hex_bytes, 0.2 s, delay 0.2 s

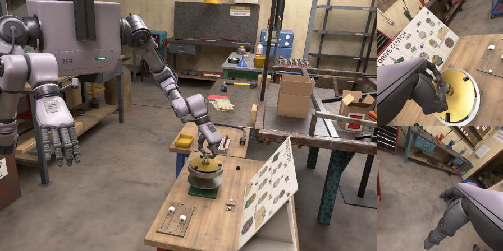R -299 378 771, 0 100 0, 58 0 -82, 96, tips 15 -12 123, 26 105 124, 5 106 125, -16 106 122, -40 102 103. L 103 615 1249, -6 100 7, -73 -8 68, 14, tips 16 -26 109, 22 -64 110, 5 -45 63, -12 -43 56, -28 -40 50. Base. Camera 778, 1 36 93, 100 -4 0

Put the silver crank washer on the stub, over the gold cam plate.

8008008008008008000008008008008008008008008008008008008008008008008007F585A800800800FFF800800800800800800800800800800800800800800800800800800
